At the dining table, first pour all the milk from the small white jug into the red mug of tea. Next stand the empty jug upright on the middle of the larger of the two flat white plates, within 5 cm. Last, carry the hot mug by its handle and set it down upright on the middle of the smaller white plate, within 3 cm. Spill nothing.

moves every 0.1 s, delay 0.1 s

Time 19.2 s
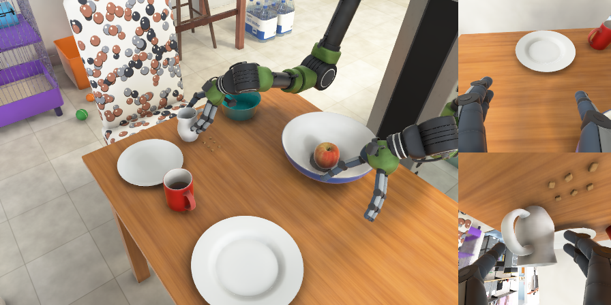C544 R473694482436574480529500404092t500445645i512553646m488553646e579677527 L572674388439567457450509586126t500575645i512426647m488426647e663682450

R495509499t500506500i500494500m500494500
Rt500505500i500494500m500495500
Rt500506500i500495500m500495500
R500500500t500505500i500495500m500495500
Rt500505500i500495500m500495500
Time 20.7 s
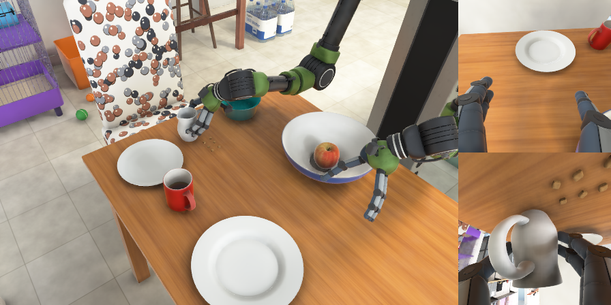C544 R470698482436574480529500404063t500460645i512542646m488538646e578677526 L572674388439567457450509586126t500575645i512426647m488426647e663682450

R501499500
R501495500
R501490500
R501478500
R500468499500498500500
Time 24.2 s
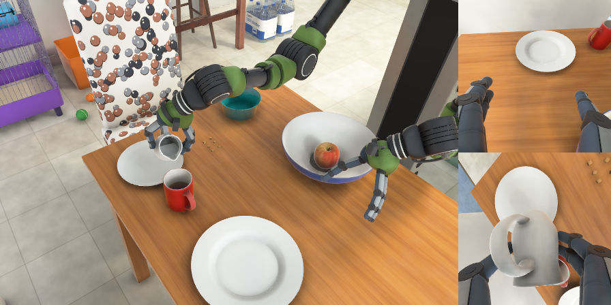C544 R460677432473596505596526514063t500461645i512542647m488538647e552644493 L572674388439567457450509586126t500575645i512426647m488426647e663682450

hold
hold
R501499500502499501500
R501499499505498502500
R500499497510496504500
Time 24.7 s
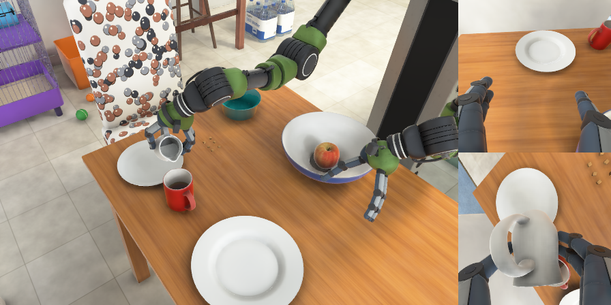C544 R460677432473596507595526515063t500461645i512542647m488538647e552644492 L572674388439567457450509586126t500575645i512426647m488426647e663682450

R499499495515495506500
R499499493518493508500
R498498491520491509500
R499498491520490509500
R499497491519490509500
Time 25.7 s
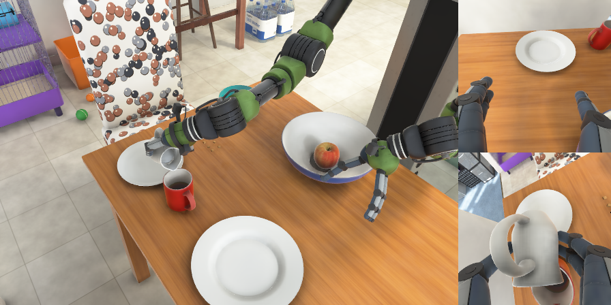C544 R458677427451579537584531545063t500461645i512542647m488538647e554635483 L572674388439567457450509586126t500575645i512426647m488426647e663682450

R501497496509494506500
R501497496508493506500
R501497496508494507500
R501496496507494507500
R501496496508494507500
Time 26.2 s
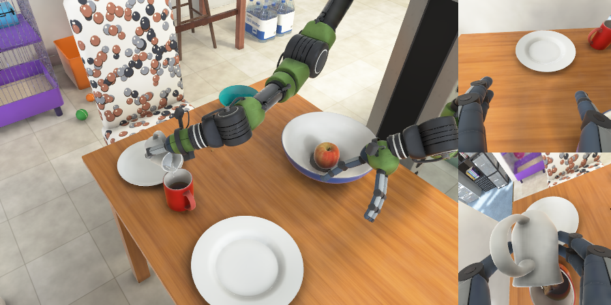C544 R458676425442570541577532556063t500461645i512542647m488538647e556636481 L572674388439567457450509586126t500575645i512426647m488426647e663682450

R502496496508493507500
R502496496508493507500
R503496497507493507500
R503496497507494507500
R503496497507494507500
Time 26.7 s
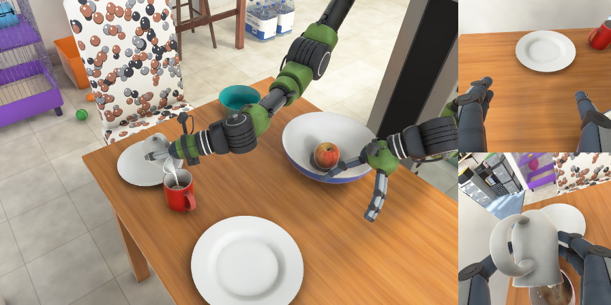C544 R458675423432560542569532565063t500461645i512542647m488538647e558637481 L572674388439567457450509586126t500575645i512426647m488426647e663682450

R502495496508494508500
R503495496508493509500
R504495495509493510500
R505495495509493511500
R506495494510493512500t500522496i500480497m500480496
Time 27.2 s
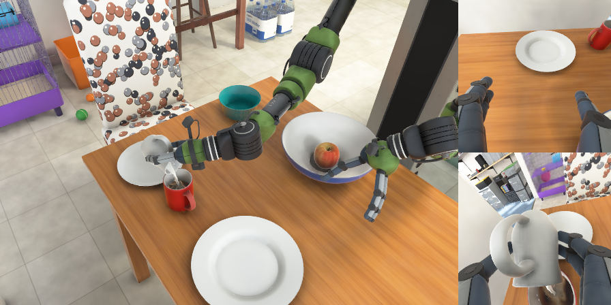C544 R458673421423548542559531574063t500461645i512542647m488538647e561641482 L572674388439567457450509586126t500575645i512426647m488426647e663682450

R506495495510493513500
R507496494511492513500
R507496495510493514500
R507496495510493513500
R506497497507494511500
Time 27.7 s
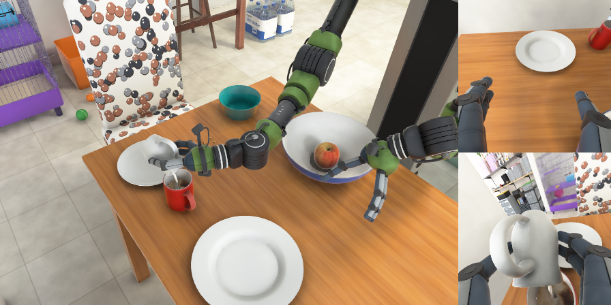C544 R460672418412528539546529584063t500461645i512542647m488538647e563644483 L572674388439567457450509586126t500575645i512426647m488426647e663682450

R505497498505496508500
R503498500503498505500
R502497500
R501498501
hold
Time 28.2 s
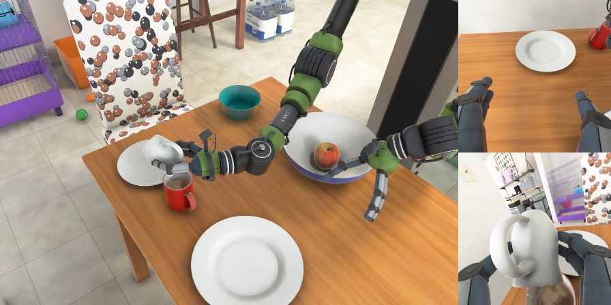C544 R461671417408516536539527588063t500461645i512542647m488538647e565645483 L572674388439567457450509586126t500575645i512426647m488426647e663682450

hold
hold
hold
hold
R501497503
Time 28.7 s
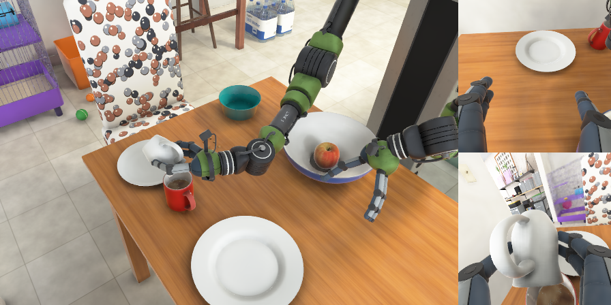C544 R461671416408515536539527588063t500461645i512542647m488538647e565645483 L572674388439567457450509586126t500575645i512426647m488426647e663682450

hold
hold
hold
hold
hold
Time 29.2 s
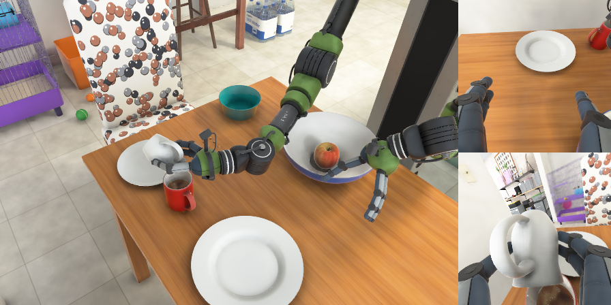C544 R461671417408515536539527588063t500461645i512542647m488538647e565646483 L572674388439567457450509586126t500575645i512426647m488426647e663682450

hold
hold
R500498503499500498500
R499498503497502496500
R497497505494504492500
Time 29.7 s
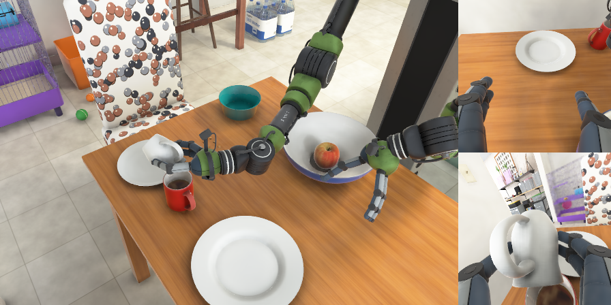C544 R461671417408516536539527588063t500461645i512542647m488538647e565646483 L572674388439567457450509586126t500575645i512426647m488426647e663682450

R495496507491506489500
R492495509488508484500
R491495511484510480500
R491496512481512477500
R491497514479513476500
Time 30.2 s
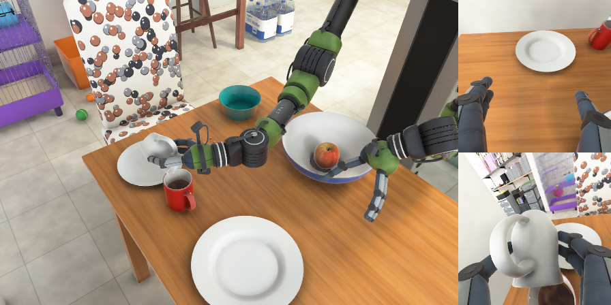C544 R459670419415534540550530581063t500461645i512542647m488538647e563643483 L572674388439567457450509586126t500575645i512426647m488426647e663682450

R492497514478513477500
R493497515478514477500
R493496515477514478500
R495495515476514479500
R497494514475515481500
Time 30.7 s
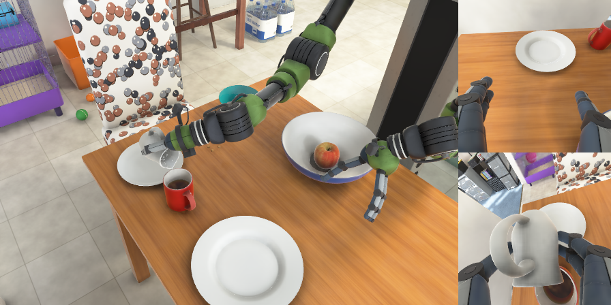C544 R456671424439569538573532560063t500461645i512542647m488538647e556637483 L572674388439567457450509586126t500575645i512426647m488426647e663682450

R502493509474516482500
R514493497475517484500
R527492482478517487500
R540491466484515491500
R548491455489513494500
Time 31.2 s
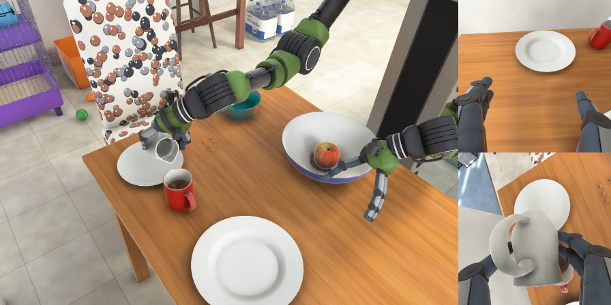C544 R458670425464591520590528532063t500461645i512542647m488538647e551634484 L571674388439567457450509586126t500575645i512426647m488426647e663682450

R552494449492511496500
R553496447492509497500
R553500447488507496500
R552503448483505494500
R550507449477504492500
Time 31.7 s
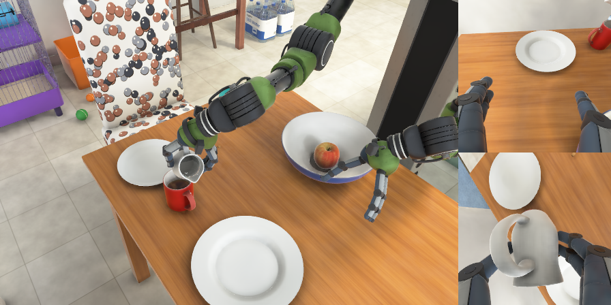C544 R478668405473596511596525514063t500461645i512542647m488538647e557625474 L572674388439567457450509586126t500575645i512426647m488426647e663682450

R548510450472503490500
R545513452469501489500
R542515454468500488500
R539516455467499489500
R538518456466499489500
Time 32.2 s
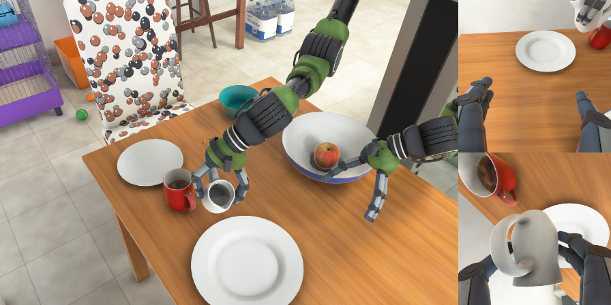C544 R496673384485596478599516503062t500461645i512542647m488538647e564630473 L572674388439567457450509586126t500575645i512426647m488426647e663682450

R537522456467499489500
R534527458469498489500
R526532467476497491500
R516535479484496494500
R508531490491496497500
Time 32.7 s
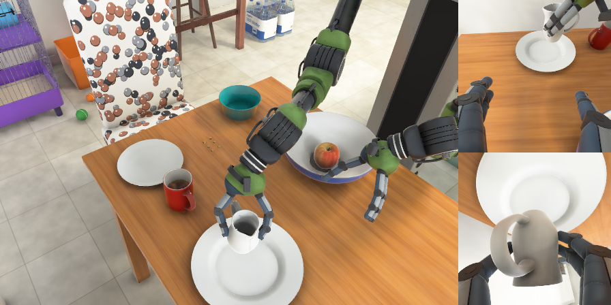C544 R510682366499580440600502501062t500461645i512542647m488538647e569640476 L572674388439567457450509586126t500575645i512426647m488426647e663682450

R503525497
R501516500498498500500 L500499502
R500509502
hold
hold
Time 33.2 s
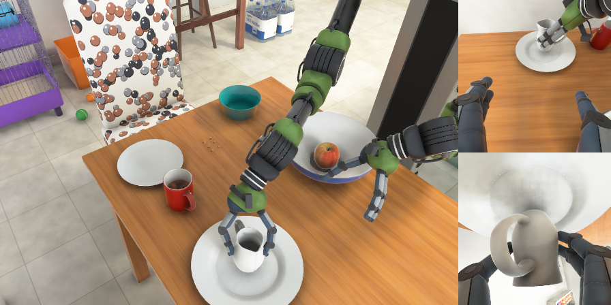C544 R512692363503575434600500505062t500461645i512542647m488538647e568640477 L572674388439567457450509586126t500575645i512426647m488426647e663682450

R500499502
hold
hold
hold
hold
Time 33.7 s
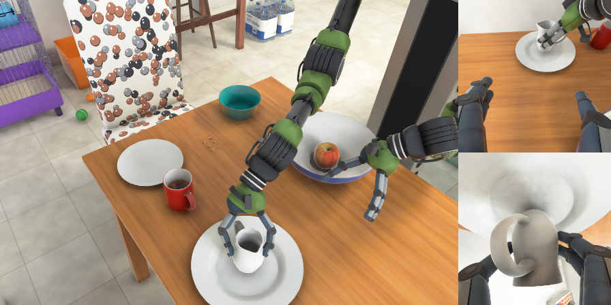C544 R512693363503575434600500505062t500461645i512542647m488538647e568640477 L572674388439567457450509586126t500575645i512426647m488426647e663682450

R500500502
R500502502
R500504502
R500505502
R500505502
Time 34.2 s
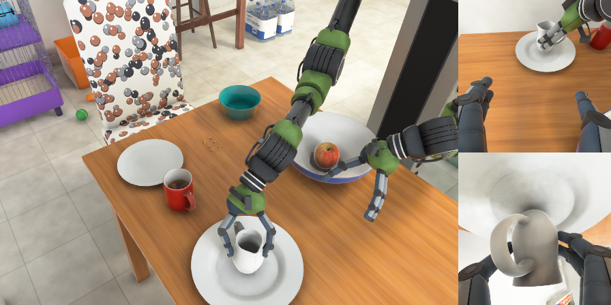C544 R512694363503575434600500505062t500461645i512542647m488538647e568639476 L572674388439567457450509586126t500575645i512426647m488426647e663682450

R500505502
R501505502
R501505502
R501505502
R501504502
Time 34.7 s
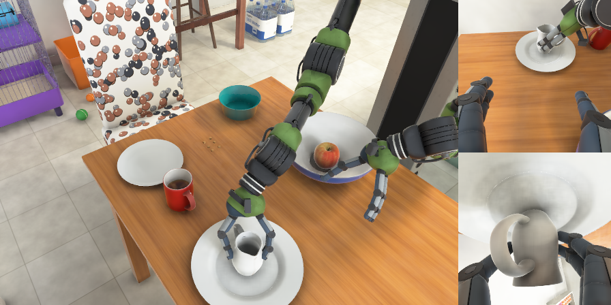C544 R512696363503575434600500505063t500460645i512542647m488538647e568638476 L572674388439567457450509586126t500575645i512426647m488426647e663682450

R501498502
hold
hold
hold
hold
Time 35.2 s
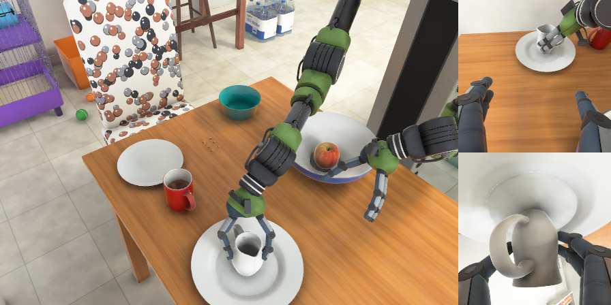C544 R512697362503575434600500505062t500460645i512542646m488538646e567638476 L572674388439567457450509586126t500575645i512426647m488426647e663682450

hold
Rt500518498i500484498m500484497
Rt500507499i500494499m500494499
Rt500499500i500501500m500501500
R500499502t500498500i500502500m500502500
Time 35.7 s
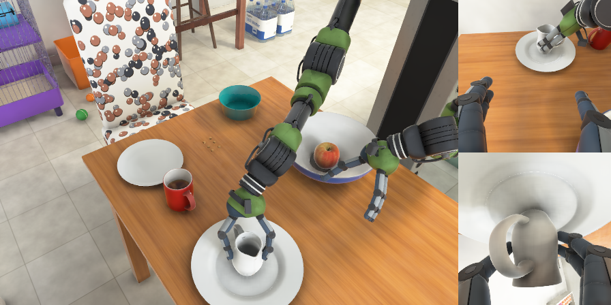C544 R512696363503575434600500505063t500460645i512542647m488538646e568638476 L572674388439567457450509586126t500575645i512426647m488426647e663682450

Rt500497500i500503500m500503500
Rt500497500i500504500m500504500
Rt500488500i500511500m500512500
Rt500485500i500514500m500517500
Ri500510500m500514500
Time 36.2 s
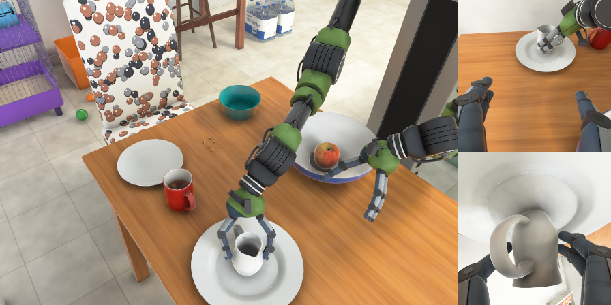C544 R512697363503575434600500505074t500454645i512547647m488544647e567638476 L572674388439567457450509586126t500575645i512426647m488426647e663682450

Rt500493500
hold
hold
hold
hold
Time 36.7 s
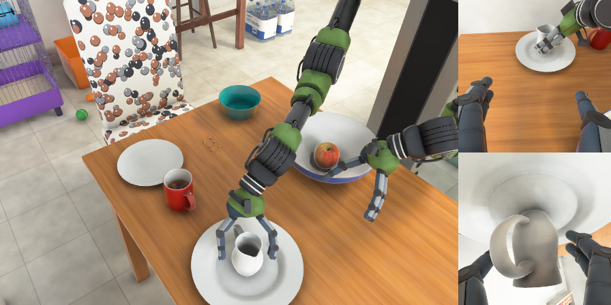C544 R512697363503575434600500505099t500441645i512557647m488557647e567638476 L572674388439567457450509586126t500575645i512426647m488426647e663682450

hold
hold
hold
R501496502
R501494503
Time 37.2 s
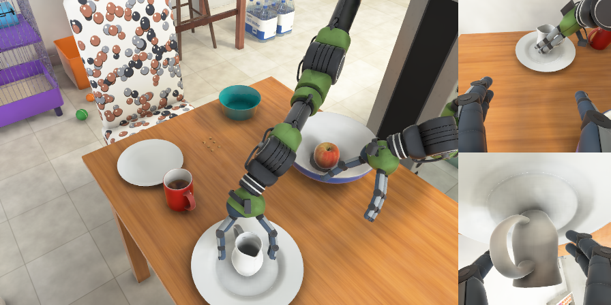C544 R512697363503575434600500505099t500441645i512557647m488557647e567638476 L572674388439567457450509586126t500575645i512426647m488426647e663682450

R500488505
R500482508
R500474511
R500466513
R500462514
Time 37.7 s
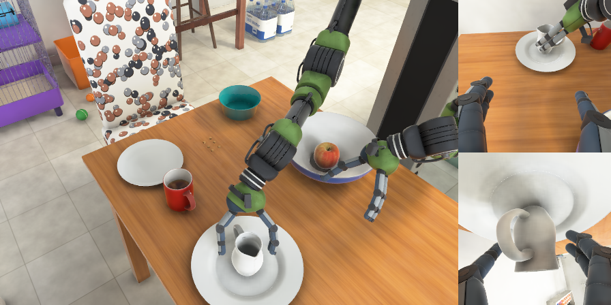C544 R512692364503575434600500505099t500441645i512557647m488557647e568642478 L572674388439567457450509586126t500575645i512426647m488426647e663682450

R500460514
R500467512
R500474509
hold
R500492503
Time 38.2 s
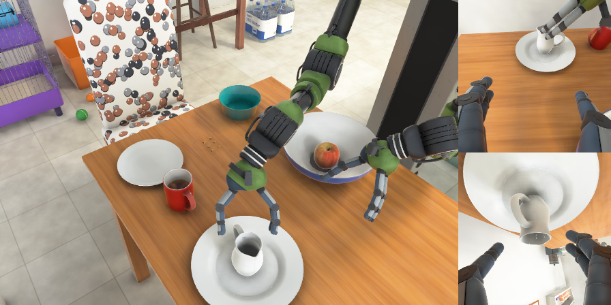C544 R511679369503575434600500505099t500441645i512557647m488557647e569647482 L572674388439567457450509586126t500575645i512426647m488426647e663682450

hold
hold
hold
hold
hold
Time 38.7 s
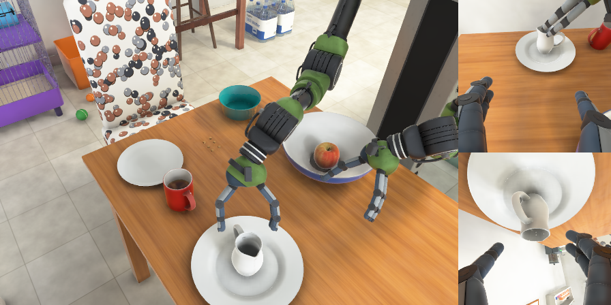C544 R511677369503575434600500505099t500441645i512557647m488557647e569647482 L572674388439567457450509586126t500575645i512426647m488426647e663682450

hold
hold
R500499500
hold
hold
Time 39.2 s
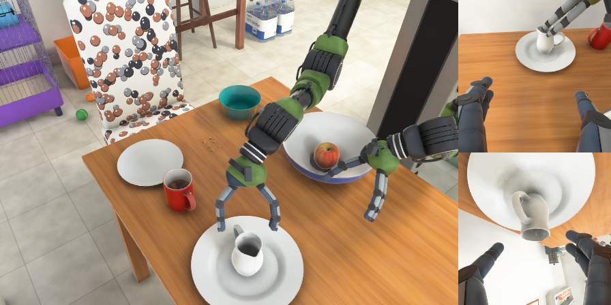C544 R511677369503575434600500505099t500441645i512557647m488557647e569647482 L572674388439567457450509586126t500575645i512426647m488426647e663682450

hold
R499497501500502497500t500497500i500504500m500503500
R498494499499506493500
R494489497496513486500m500503500
R491484495493519479500
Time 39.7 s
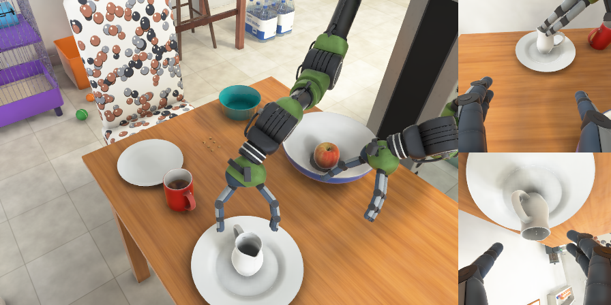C544 R511676368504575434600498503103t500439645i512560647m488559647e568646481 L572674388439567457450509586126t500575645i512426647m488426647e663682450

R486478493487526474500
R483475492481530470500
R480472492476534470500
R477472494473536471500
R474471497472538473500
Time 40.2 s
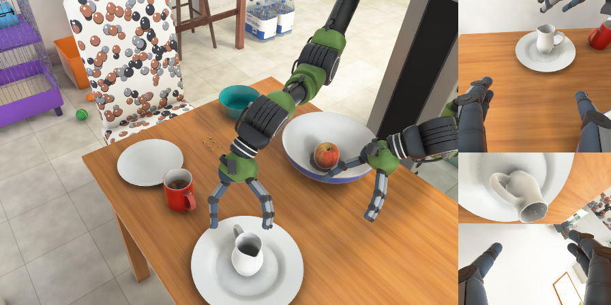C544 R506669365502560420589463475105t500438645i512561647m488560647e564640479 L572674388439567457450509586126t500575645i512426647m488426647e663682450

R471473501472539473500
R468475505472540473500
R466478509473539472500
R466483513473539472500
R466486517473539473500
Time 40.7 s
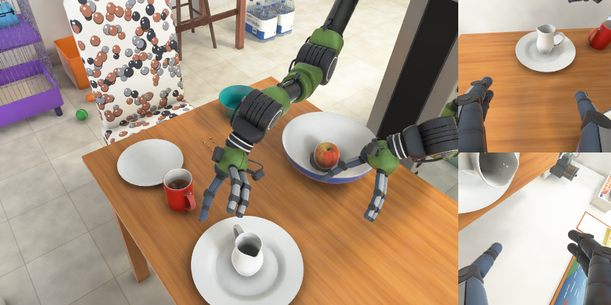C544 R494658364473531409549423459105t500438645i512561647m488561647e563641481 L572674388439567457450509586126t500575645i512426647m488426647e663682450

R467489520472540474500
R468492522473541474500
R469496525473541474500
R469500528473541473500
R471504531474541473500
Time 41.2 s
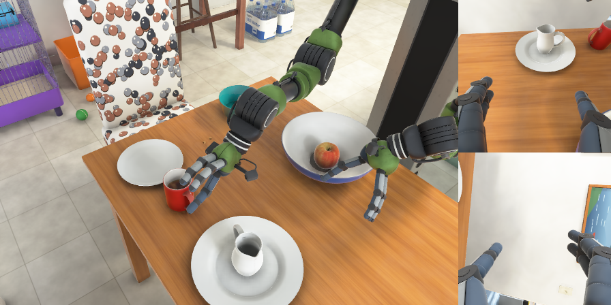C544 R480654372436516425499402479105t500438645i512561647m488561647e563642481 L572674388439567457450509586126t500575645i512426647m488426647e663682450

R473507533475541472500
R477510533476541472500
R480513533477541471500
R484515533477541471500
R488518533477541471500
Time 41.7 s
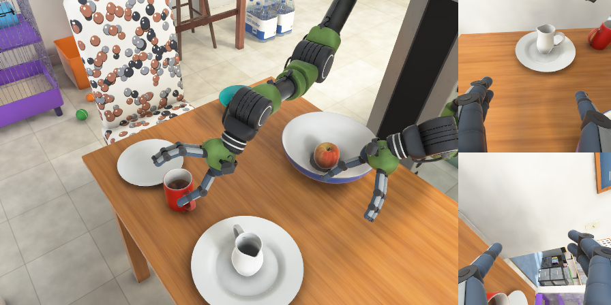C544 R469657384411526462464410524105t500438645i512561647m488561647e560639481 L572674388439567457450509586126t500575645i512426647m488426647e663682450

R493521533476541472500
R497522532476541473500
R502525531476542473500
R505525528476542474500
R510525525477542473500
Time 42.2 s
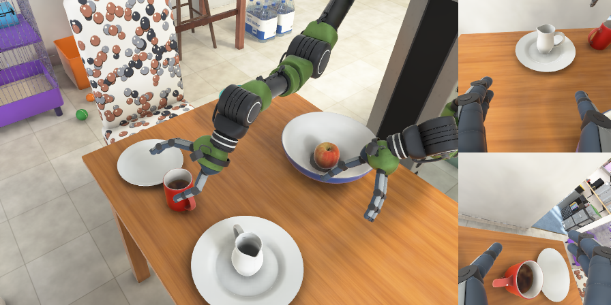C544 R466666397416554499461441571105t500438645i512561647m488561647e557635480 L572674388439567457450509586126t500575645i512426647m488426647e663682450

R514523521478542473500
R517521518478541473500
R518520515477539475500
R517517512478534480500
R515514510480529485500
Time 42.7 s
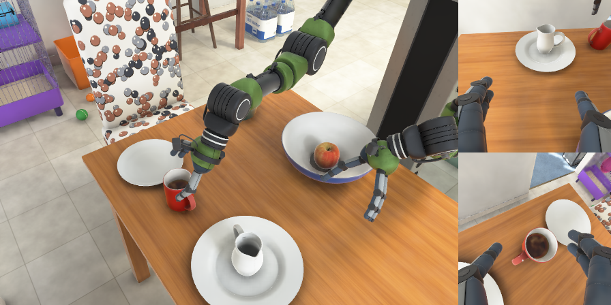C544 R471676406446582518495476597105t500438645i512561647m488561647e554633481 L572674388439567457450509586126t500575645i512426647m488426647e663682450

R511510508484521490500
R508506506489515494500
R505503504493508497500
hold
R501500502
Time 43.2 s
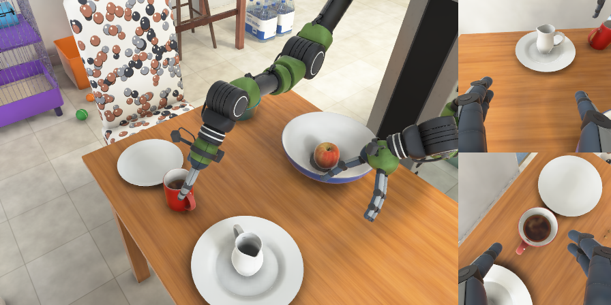C544 R476680408463592512521496598105t500438645i512561647m488561647e555639485 L572674388439567457450509586126t500575645i512426647m488426647e663682450

hold
hold
R501503501
R501508501
R501517502
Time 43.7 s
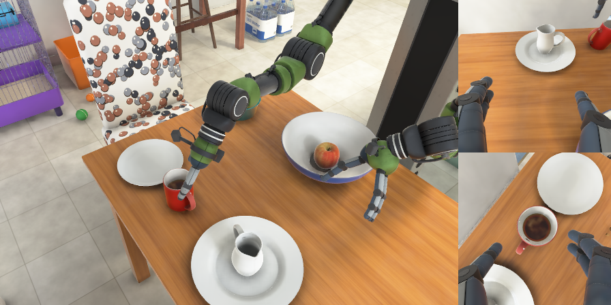C544 R476681408464592511522497597105t500438645i512561647m488561647e555640486 L572674388439567457450509586126t500575645i512426647m488426647e663682450

R501525502
R502531503
R503533503
R505528504
R507520506500500500500
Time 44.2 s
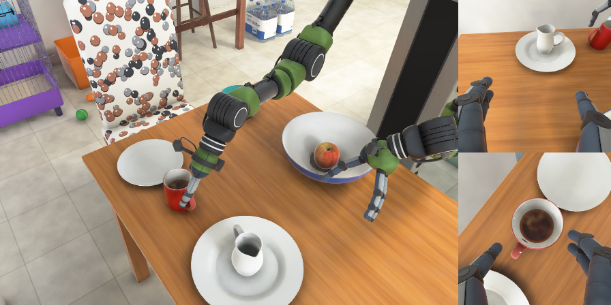C544 R476690409464592512522496597105t500438645i512561647m488561647e555641486 L572674388439567457450509586126t500575645i512426647m488426647e663682450

R508512507
R509505508499500501500
R510503508498501503500
R511502509497501504500
R514503511497501506500
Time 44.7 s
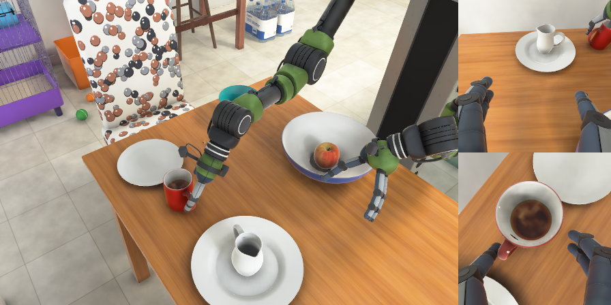C544 R479696411463592511522497597105t500438645i512561647m488561647e558647489 L572674388439567457450509586126t500575645i512426647m488426647e663682450

R515503513496501508500
R517504516496501510500
R517504518495501511500
R516504520495500512500
R513504520495500511500t500502501
